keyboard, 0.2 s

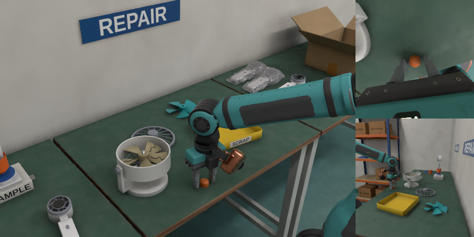R 78 743 859, 0 100 0, 88 0 48, 46. Camera 1559, 0 52 85, 100 0 0

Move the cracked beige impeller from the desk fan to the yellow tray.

> r34
